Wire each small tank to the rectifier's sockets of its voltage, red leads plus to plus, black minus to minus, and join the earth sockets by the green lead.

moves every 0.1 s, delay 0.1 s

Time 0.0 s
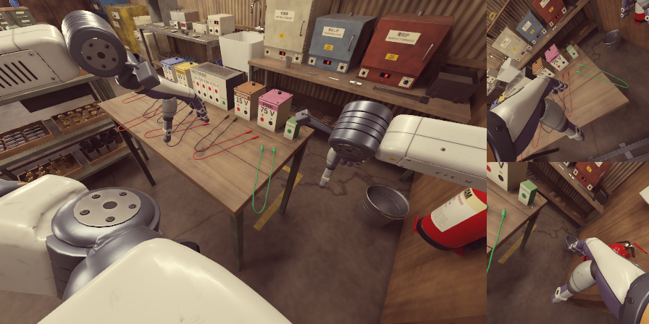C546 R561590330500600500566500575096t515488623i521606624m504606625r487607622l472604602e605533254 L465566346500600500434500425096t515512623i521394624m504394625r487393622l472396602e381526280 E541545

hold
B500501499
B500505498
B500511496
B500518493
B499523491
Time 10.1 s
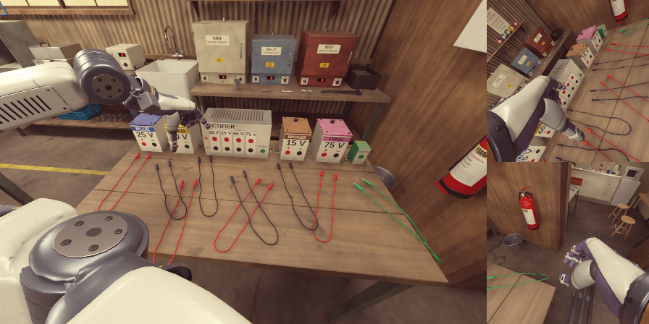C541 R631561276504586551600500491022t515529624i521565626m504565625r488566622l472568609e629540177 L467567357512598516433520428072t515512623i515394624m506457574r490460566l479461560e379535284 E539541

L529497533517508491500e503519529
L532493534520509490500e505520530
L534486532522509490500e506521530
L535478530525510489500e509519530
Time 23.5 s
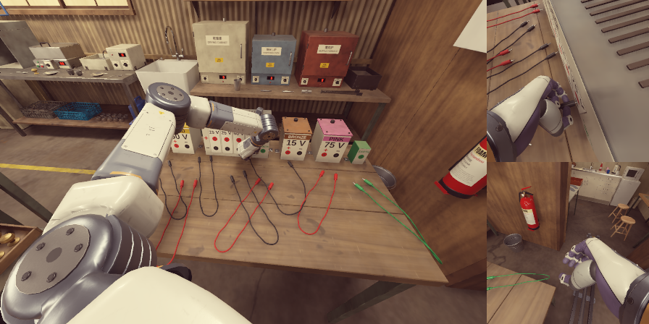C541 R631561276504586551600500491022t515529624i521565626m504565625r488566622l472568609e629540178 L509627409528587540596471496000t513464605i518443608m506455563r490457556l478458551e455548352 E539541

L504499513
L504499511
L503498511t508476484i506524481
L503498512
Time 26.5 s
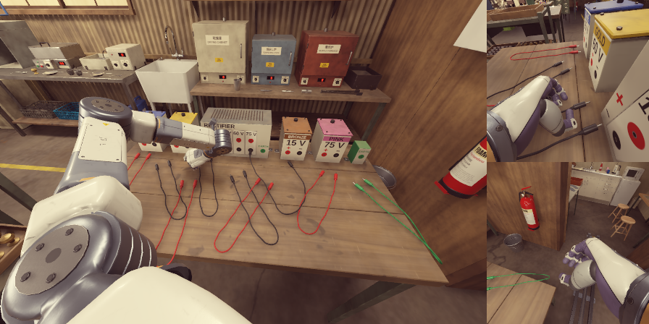C541 R631561276504586551600500491022t515529624i521565626m504565625r488566622l472568609e629539177 L450630400491586549598499520011t517472607i517434608m506456574r490459566l479461559e420552342 E539541

hold
L500500500
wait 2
L499502505
L498505511
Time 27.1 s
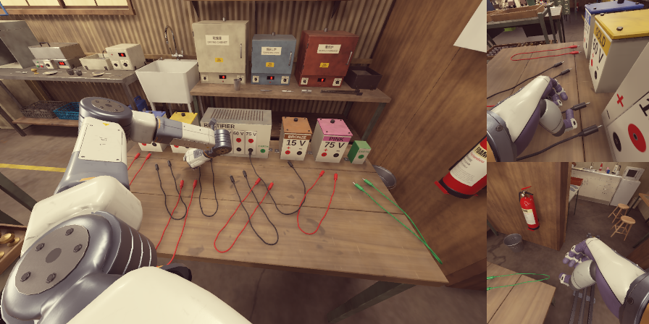C541 R631561276504586551600500491022t515529624i521565626m504565625r488566622l472568609e629539177 L450630400490587549598500520011t517472607i517434608m506456574r490459566l479461559e421552343 E539541

L497510514e505508503
L497512513501501501500e505509503
L498513508
L500512504t500495500i500505500
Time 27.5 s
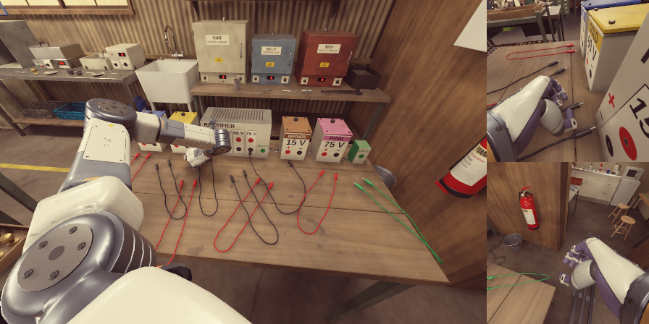C541 R631560276504586551600500491022t515529624i521565626m504565625r488566622l472568609e629539177 L449634405490586550598500520011t517472607i517434608m506456574r490459566l479461559e423554344 E539541

L500509500
Li500505500
L500501500i501505500
Lt500499500i501505500
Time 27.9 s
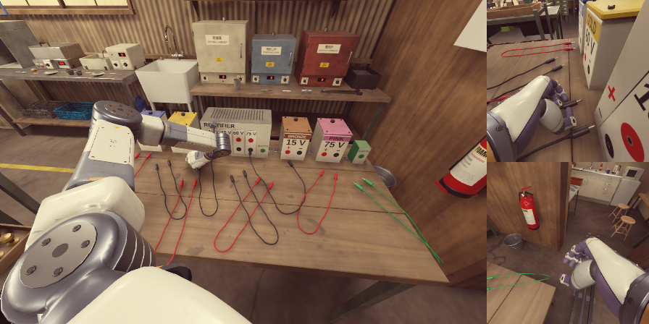C541 R631560276504586551600500491022t515529624i521565626m504565625r488566622l472568609e629539177 L449637406490586550598500519004t518467606i518439608m506456574r490459566l479461559e424555344 E539541

Lt500498500i501505500
Lt500499499i500503498
Lt501492496i502509495m500500497r500500497l500500498
L500500500t501486493i502513492
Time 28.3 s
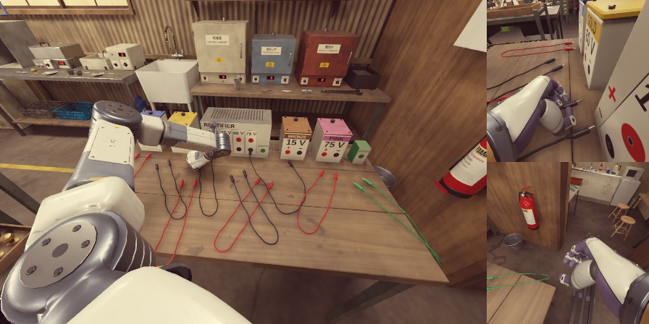C541 R631560276504586551600500491022t515529624i521565626m504565625r488566622l472568609e629539177 L449637406490586550598500519002t518467606i519443608m506456574r490459566l479461559e424555344 E539541

L499495497500501499500t501491496i502509496m500500497r500500497l501500497
L497489494500502497500t501493497i499507496m500500497r500500497
L492486494500505494500i497506497m500500497r500500497l501499498
L486486496500507491500m500500497r500500497l500500498
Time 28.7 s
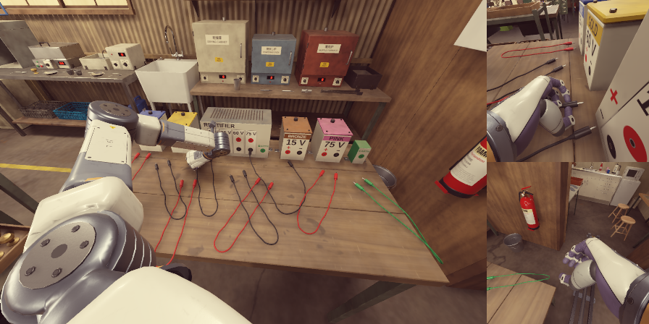C541 R631560276504586551600500491022t515529624i521565626m504565625r488566622l472568609e629539177 L449634404493586550598498518001t517466606i520444608m506456570r490459562l479460556e418554341 E539541

L479488498500510488500m500500497r500500497l500500498
L475488500501511486500
L472490501501511487500i501507496m500500497r500499497l500499498
L471491502501510488500
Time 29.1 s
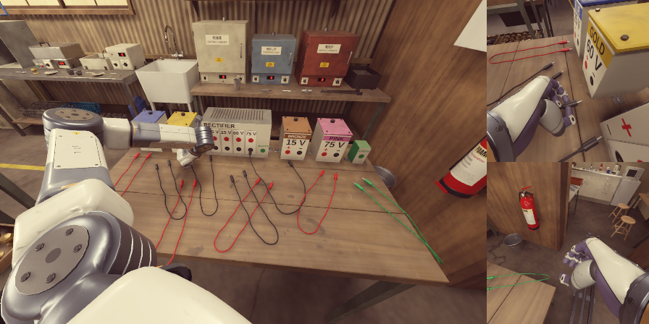C541 R631560276504586551600500491022t515529624i521565626m504565625r488566622l472568609e629539177 L441629404514586550598482505001t518466606i519444608m506456566r490460559l479460554e401555329 E539541

L477494503500508491500
L484496503501506494500t500494497m500499498r499499499l500499498
hold
L497500500
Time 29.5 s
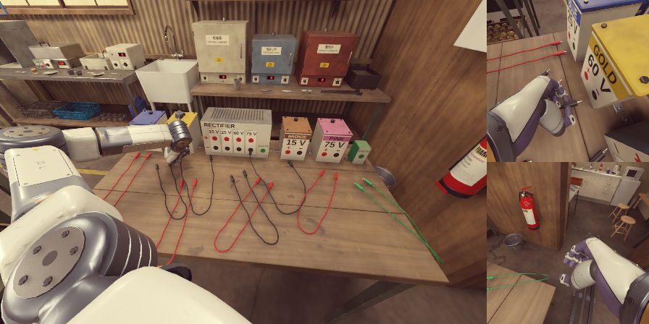C541 R631560276504586551600500491022t515529624i521565626m504565625r488566622l472568609e629539177 L434627405528583548595471494001t517466606i519444608m506456564r490458557l478459551e393557320 E539541

L500500500r500499499
hold
hold
hold
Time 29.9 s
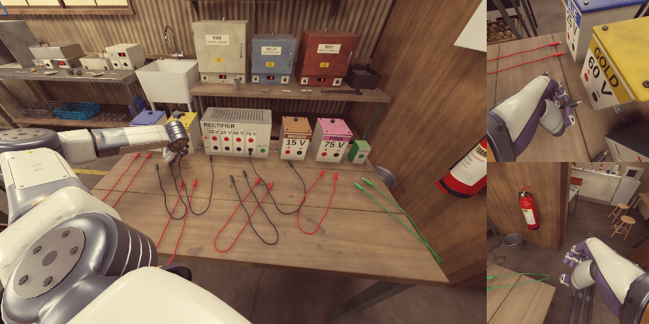C541 R631560276504586551600500491022t515529624i521565626m504565625r488566622l472568609e629539177 L433627405528583549595471494001t517466606i519444608m506455563r490457556l478458551e393557320 E539541

L500500507495499500500
L501500514492497500500
L502499518
L502500516497499501500
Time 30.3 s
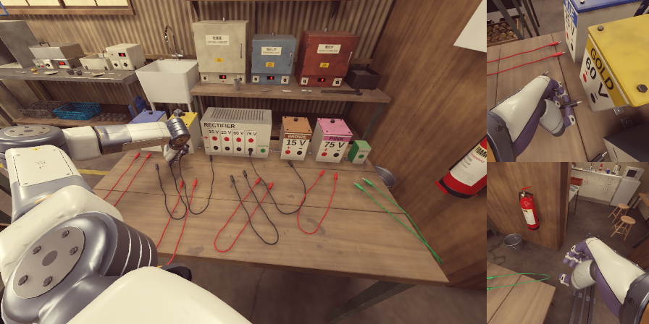C541 R631560276504586551600500491022t515529624i521565626m504565625r488566622l472568609e629539177 L434627408527586544596470498001t517466606i519444608m506455563r490457556l478458551e397556325 E539541

L501500512
L501500508
L500500506
L500500504
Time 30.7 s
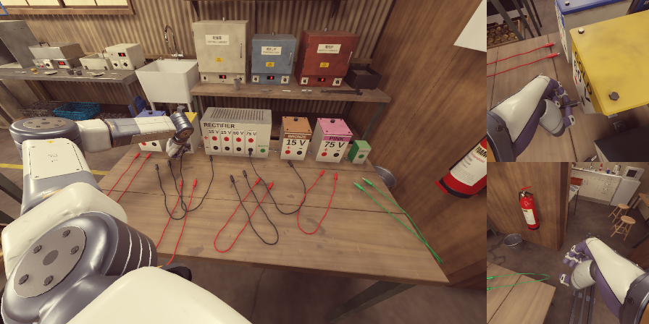C541 R631560276504586551600500491022t515529624i521565626m504565625r488566622l472568609e629539177 L434627412527586543596471499001t517466606i519444608m506455563r490457556l478458551e400555327 E539541

L500500503
L501500503t502492496i501509495
Lt502491496i501510494
Lt502489495i501511493
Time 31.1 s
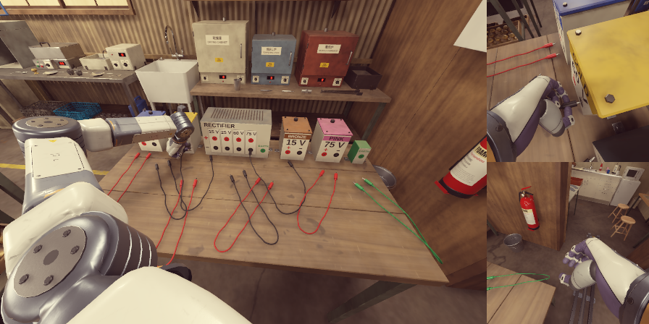C541 R631560276504586551600500491022t515529624i521565626m504565625r488566622l472568609e629539177 L434627413526586543596471499001t516466606i519444608m506455563r490457556l478458551e400555328 E539541

Lt503488494i503513492
Lt503486493i503514491
Lt503486492
L500500503t504479487i505520485
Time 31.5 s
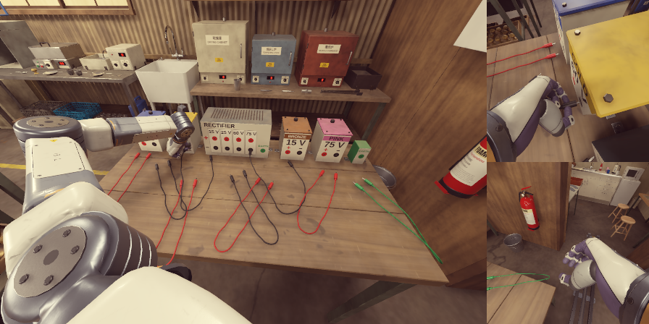C541 R631560276504586551600500491022t515529624i521565626m504565625r488566622l472568609e629539177 L434627413526586543596471499001t516465606i519444608m506455563r490457556l478458551e400555328 E539541

L501500505t504476484i505522482
L502500508499500500500t505475484i506524482
L503500509
L503499510i506524481
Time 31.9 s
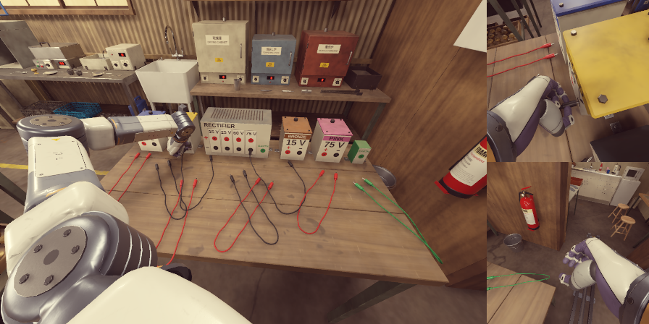C541 R631560276504586551600500491022t515529624i521565626m504565625r488566622l472568609e629539178 L434627415526587542596471499000t515465606i519444608m506455563r490457556l478458551e402555330 E539541

L504499511
L504500513
L504500513
L504499512
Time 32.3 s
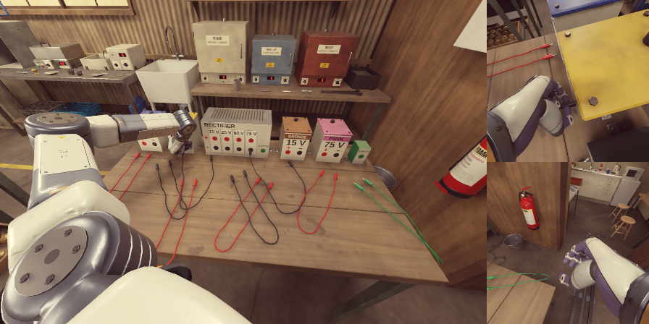C541 R631560276504586551600500491022t515529624i521565626m504565625r488566622l472568609e629539178 L435627417526587541596472500000t514464605i518443608m506455563r490457556l478458551e403554332 E539541

L504499513
hold
hold
hold
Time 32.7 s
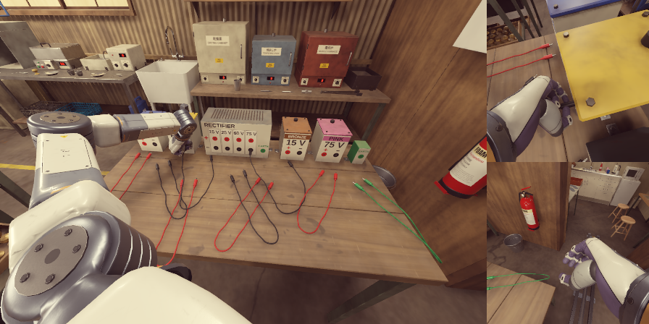C541 R631560276504586551600500491022t515529624i521565626m504565625r488566622l472568609e629539178 L435627418526587542596472500000t513464605i518443608m506455563r490457556l478458551e404554332 E539541

hold
L502500504
L500500498t506482489i504519487
L500500497t502493497i502507497
L501500497t499501500i500499500
Lt498503501i499497500
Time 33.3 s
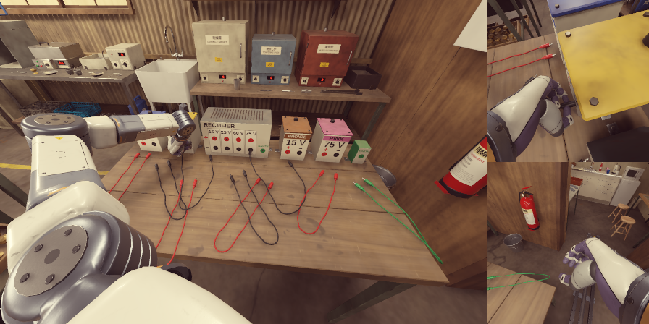C541 R631560276504586551600500491022t515529624i521565626m504565625r488566622l472568609e629539177 L434627416526587542596471499000t514464606i519443609m506455563r490457556l478458551e402555329 E539541

L501500498t498505500i499496499
L499493496t501509501i499492499m500501505r500500503l500501504
L499485493501500501500t503505500i498492499m500502507r500501504l500501503
L508478486502500505500t504502500i499496500m500502507r500502507l501502505
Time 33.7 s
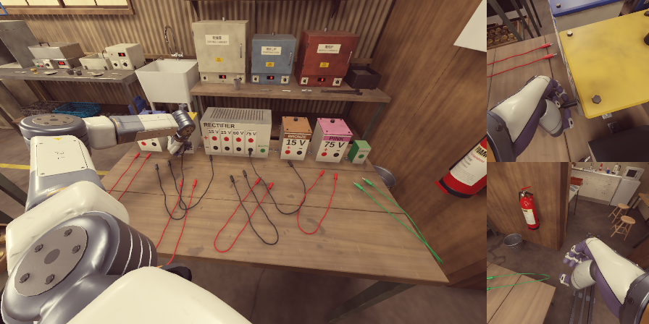C541 R631560276504586550600500491022t515529624i521565626m504565625r488566622l472568609e629539177 L434625415526587542596471499011t513472606i518436608m506456566r490458558l478459553e400555328 E539541

L521480481503500509500t503499500m500500506r500501504l500500503e503495503
L538494481504500512500i500501500m500499504r500499503l500500503e518492516
L550512484504500513500i500501500m500499503r500500502l500500503e535492529
L553524487504500513500r500500502l500500502e547495536
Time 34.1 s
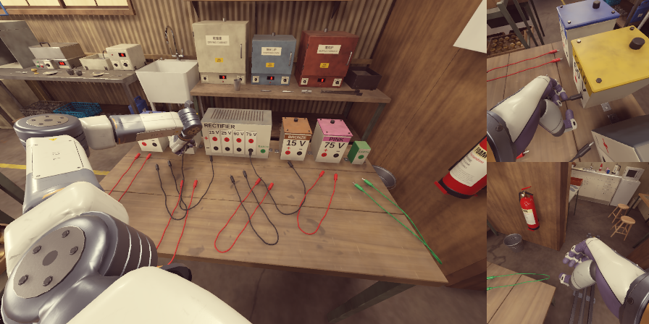C541 R631561276504586551600500491022t515529624i521565626m504565625r488566622l472568609e629540177 L444621408516587546599483498012t517472606i517434608m506457573r490458563l478460557e406554333 E539541

L550525489503499512500
L538520491502499509500r500501501l501500501
L525513493502500506500r500501501
L511506497
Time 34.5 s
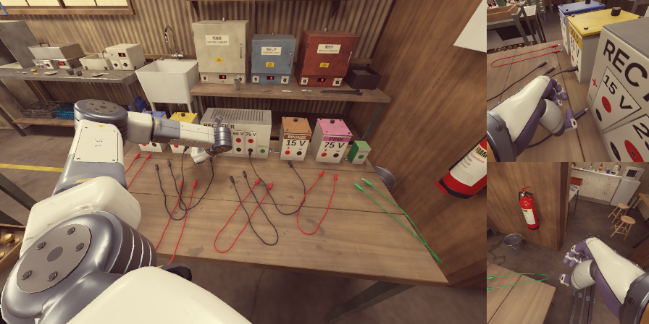C541 R631561276504586550600500491022t515529624i521565626m504565625r488566622l472568609e629540177 L461630404502587550600498498011t517472606i517434608m506457574r490459565l479460559e423553344 E539541

L504502499r500500501l500501501
hold
hold
hold
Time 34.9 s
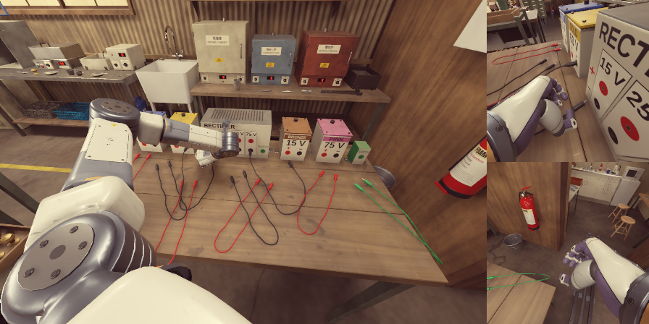C541 R631561276504586551600500491022t515529624i521565626m504565625r488566622l472568609e629540177 L463631403501586550600500498011t517472606i517434608m506457574r490460566l479461560e424553344 E539541

L500503505500499500500
L501506510500498500500
L501510513500497500500
L502512513500497500500
L501513509
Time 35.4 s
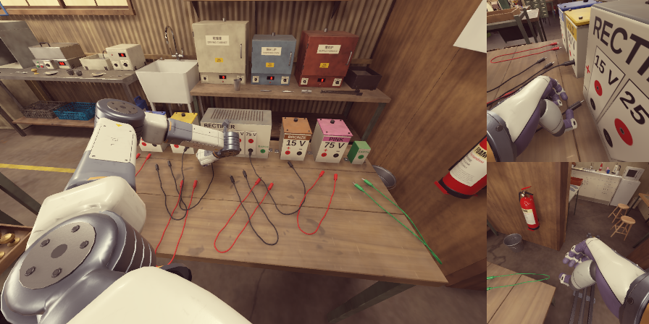C541 R631561276504586551600500491022t515529624i521565626m504565625r488566622l472568609e629540177 L463633407500586550600500501011t517472606i517434608m506457574r490460566l479461560e428555346 E539541

L501512504t501495500i501505500
L500508500t500495500
L499504500t500496500i500505500
L500501500t500498500i500505500
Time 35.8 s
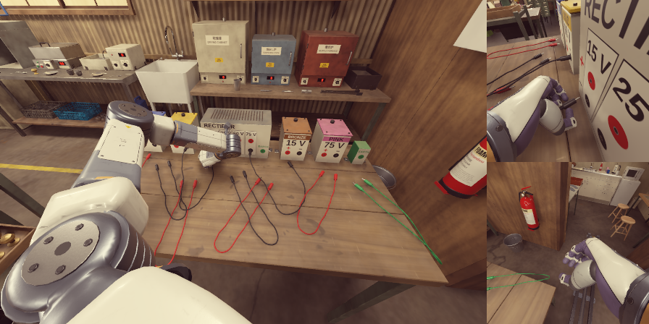C541 R631561276504586551600500491022t515529624i521565626m504565625r488566622l472568609e629540177 L463637409499586550600500502005t518468606i518438608m506457574r490460566l479461560e430556347 E539541

Li501505500
L500501500i501503500
Lt500497497i501504497m500500499r500500499l500500499
Lt501491495i502509494m500500497r500500497l501500497
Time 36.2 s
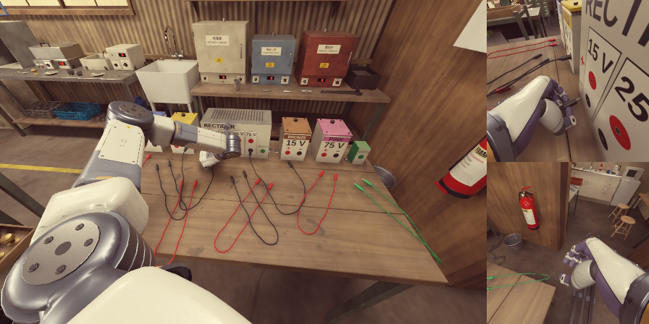C541 R631561276504586551600500491022t515529624i521565626m504565625r488566622l472568609e629540177 L463637409499586550600500502003t518467607i519442608m506457574r490460566l479461560e430556347 E539541

L500500500t501489494i502511493
L500493497t501492497i501509496m500500497r500500497l501499497
L502484493500500499500t501495498i500507497m500500497r500500497l501500497
L511474487500501496500m500500497r500500497l500500498
